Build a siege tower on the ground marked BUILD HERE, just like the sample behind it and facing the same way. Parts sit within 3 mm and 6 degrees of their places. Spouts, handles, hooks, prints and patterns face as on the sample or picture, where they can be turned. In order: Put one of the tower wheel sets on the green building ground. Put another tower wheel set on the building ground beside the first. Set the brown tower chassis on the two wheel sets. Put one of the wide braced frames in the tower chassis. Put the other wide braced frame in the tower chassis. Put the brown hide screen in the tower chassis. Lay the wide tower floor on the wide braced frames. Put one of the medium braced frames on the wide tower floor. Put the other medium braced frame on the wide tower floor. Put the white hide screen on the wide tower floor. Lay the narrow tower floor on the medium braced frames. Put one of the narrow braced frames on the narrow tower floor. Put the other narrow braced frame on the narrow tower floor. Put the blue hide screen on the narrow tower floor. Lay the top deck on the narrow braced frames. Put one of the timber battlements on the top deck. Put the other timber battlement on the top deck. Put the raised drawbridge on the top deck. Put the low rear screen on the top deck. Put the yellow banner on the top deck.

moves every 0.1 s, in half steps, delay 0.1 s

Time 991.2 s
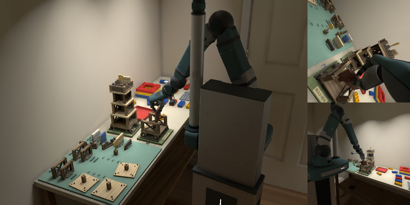C526 R497692619504595529405495531000t515537624i516556626m506545563e563570567

R504488502497504502500
R511488503495510503500
R517490502490514503500
R522494499487518505500
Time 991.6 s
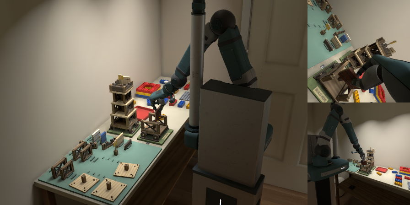C526 R499690619504596526407494536000t516537625i517556625m506545563e565569567

R526496497487520505500
R520500498
R509502499
hold
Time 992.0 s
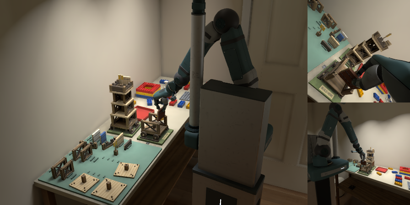C526 R503689618504598519411495545000t516537625i517556625m506545563e568568565

hold
hold
R501504502497504499500
R501508502494506497500
R501510502t500510497
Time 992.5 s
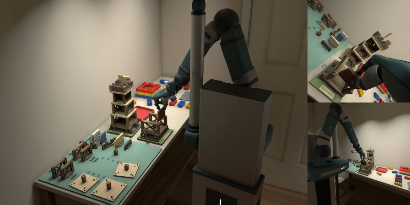C526 R503690619504598518411495546000t516537625i517556625m506545563e568568566

R503508501
R504506502500502500500
R503504505
R500504504502500499500
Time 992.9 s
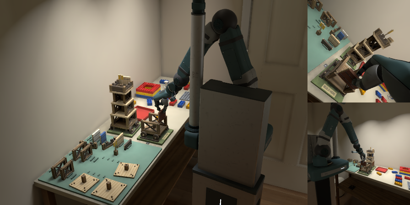C526 R504692619506599516412498548000t515537625i517556625m506545563e567568567

R498506501503496498500
R498508497505492497500
R497510495506490494500
R498506497504492495500
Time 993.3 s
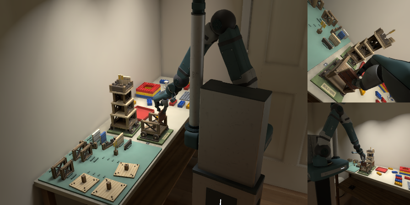C526 R503693619506598518411498545000t515537625i516556625m506545563e566569568

R499502498502496499500
hold
hold
R500502500498502501500
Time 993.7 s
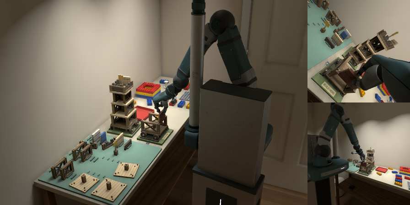C526 R503694619507598520409498542000t515537625i517556625m506545563e565569568

R500502500497504502500
R501502502497506502500
R501502502
R502502499499502503500
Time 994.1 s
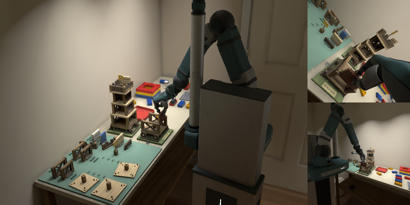C526 R503695619507598518410498544000t515537625i517556625m506545563e565570568

hold
R500500500
hold
hold
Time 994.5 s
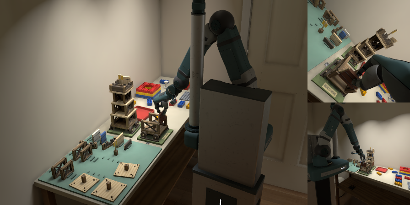C526 R503695619506598518411497545000t515537625i517556625m506545563e564570569

R500504500t502510497
R502508499
R500510500
R500510500
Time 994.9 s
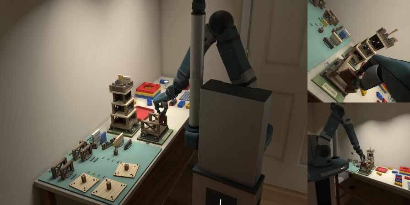C526 R503696619506598518411497545000t516537625i517556625m506545563e564570569

R500506500
hold
hold
R502514499
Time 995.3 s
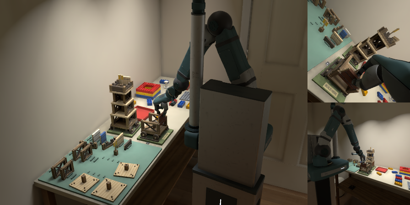C526 R503697619506598518411497545000t516537625i517556625m506545563e563571570

R500530500502498499500
R500538500
R500538500502498499500
R502530499502498499500
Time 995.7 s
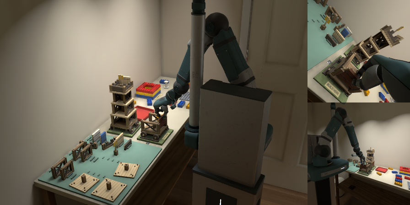C526 R503702619506598518411498545000t516537625i517556625m506545563e559573573

R500520500
R499510498
hold
hold
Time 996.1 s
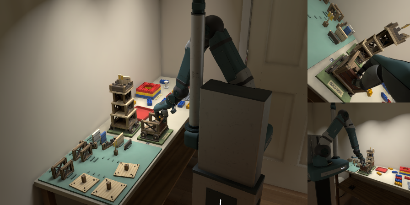C526 R503707619507598519410498544000t516537625i517556625m506545563e556576576

hold
Rt501505499i500495499
Rt501500500i500499500
Rt500498500i500502500
Rt500496500i500504500
R500500500t500490499i500510499m500500502
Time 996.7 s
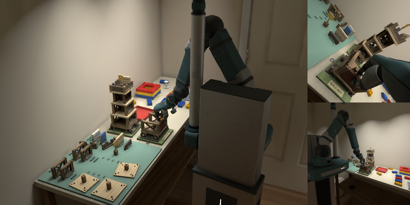C526 R503707619507598519410498544001t516535625i516558626m506545563e556576576

Ri499510500m500497504
Rt500494500i499506500m500499505
Rm500499508
hold
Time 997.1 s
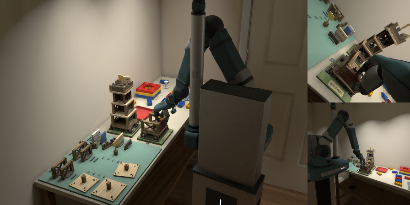C526 R503707619507598519410498544014t516526624i515567626m506543567e556576576

Rm500500505
R500490500
R500476500m500500502
R501462497
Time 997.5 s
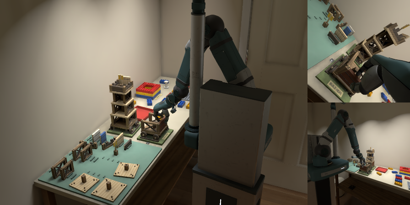C526 R503706619507598519410498544014t516526625i515567626m506543573e556575575

R500454496
R491462480497500502500
R474480452491500505500
R462500432488500507500
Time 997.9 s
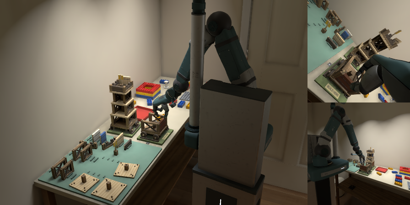C526 R502698616505598517410497544014t516526625i515567626m507543574e562571570

R459514422486498508500
R463516429488500507500
R470512445490500506500
R480508465493500504500
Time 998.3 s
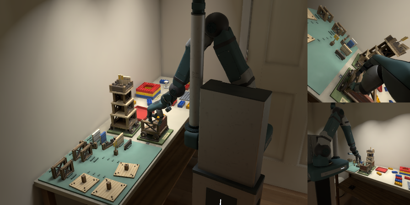C526 R494700601500600508410496543014t516526625i515567626m507543574e559571566

hold
hold
R501500497
hold
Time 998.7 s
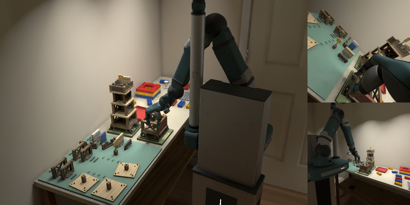C526 R492701598499600506410496543014t516526625i515567626m507543574e557572565

B497500501
B489500503
B478500507
B466500511
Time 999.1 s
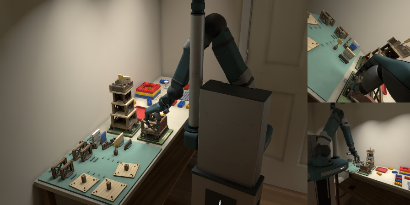C526 R491701596499600506410496543014t516526625i515567626m507543574e556572564

B455499515
B446499517
B439499518
B435499518
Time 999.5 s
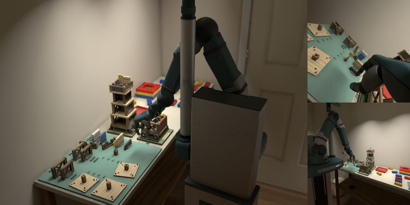C526 R477701575499600506408496539014t516526625i515567626m507543574e545572548

B433499520
R499500498 B434499520
B437499519
R501500502 B441499517
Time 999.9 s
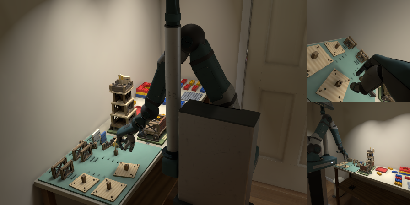C526 R460701544498600506406496534014t516526625i515567626m507543574e530572522

B448499515
B458499512
B468499509
B480499505
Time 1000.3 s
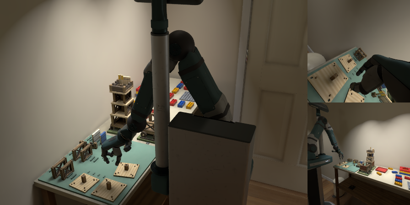C526 R449701522498600506405496530014t516526625i515567626m507543574e519572500

B491500501
hold
hold
hold
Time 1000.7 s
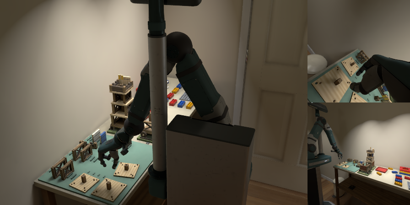C526 R447701518498600506404496529014t516526625i515567626m507543574e516572495

hold
hold
hold
R499508494494506501500
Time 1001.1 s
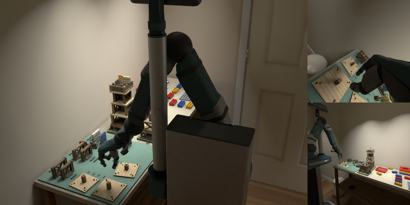C526 R447701518498600506404496529014t516526625i515567626m507543574e516572495

R497516488490512503500
R494528482484518505500
R495536480481522507500
R495542484487516505500
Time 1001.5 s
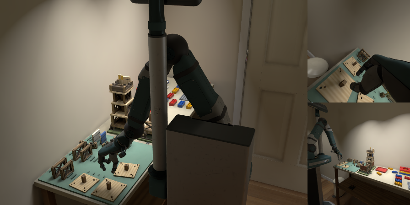C526 R446705515496600497408497539014t516526625i515567626m507543574e513573496

R498542492494508501500
R501528497498502501500
hold
hold
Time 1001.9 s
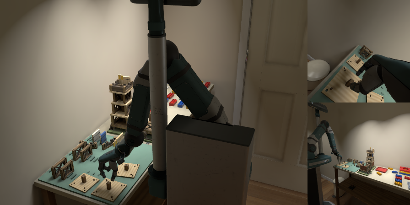C526 R446712513494600493410497544014t516526625i515567626m507543574e506578498

hold
R499510498
R499522498
R500530500
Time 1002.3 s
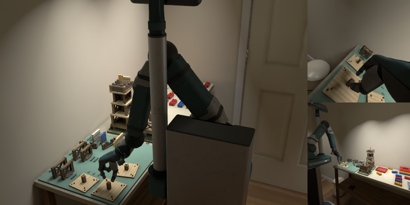C526 R446714513493600493410497544014t516526625i515567626m507543574e505579498

R500532500
R500530500
R500526500
R500516500
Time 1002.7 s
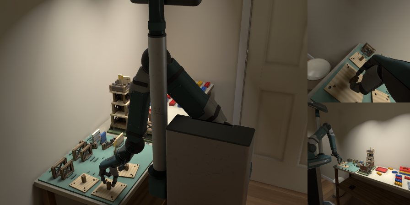C526 R446720513493600493410497544014t516526625i515567626m507543574e499583500

hold
hold
hold
Rt500506500i500495500
hold
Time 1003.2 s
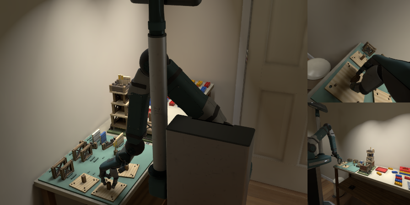C526 R446721513493600493410497544014t516526625i515567626m507543574e498585501

Rt499506500i500494500
Rt499505500i500494500
Rt500505500i501494500
Rt500505500i501494500
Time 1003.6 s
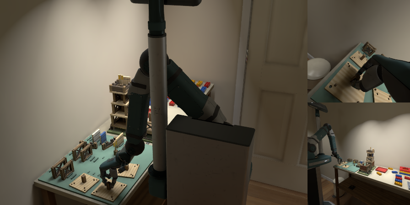C526 R446721513493600493410497544003t515533625i515560626m507543574e498585500

Rt501504499i501496499
Rt501507497i501492497m500500498
Rt501510496i502489496m500500497
Rm500500497
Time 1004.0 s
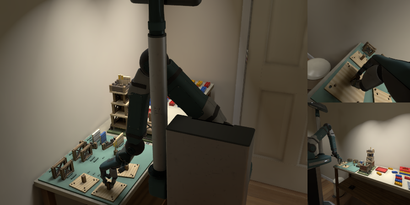C526 R446721513493600493410497544002t515534625i516559626m507543573e498585500

R502492499t501512497i502489497m500500497
R500476500m500500497
R502454503t501511497i501489496m500500497
R509434507500502500500
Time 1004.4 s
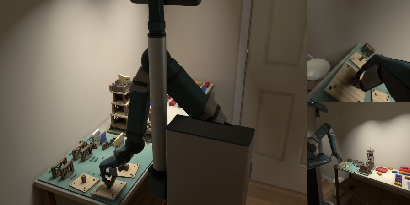C526 R446718513493600493410497544001t515535625i516559626m507543569e499583500

R512418509500504500500m500500497
R513406514499506498500
R515402517499506498500
R515402517500506500500m500500497
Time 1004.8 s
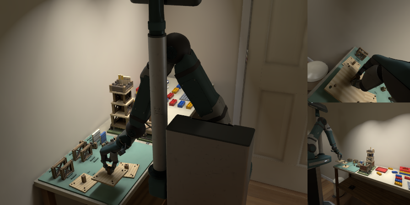C526 R448700515493599493412498547001t515535625i516558626m507544566e515573496

R513418514
R510440508500502500500
R506464506m500501499
R502484503
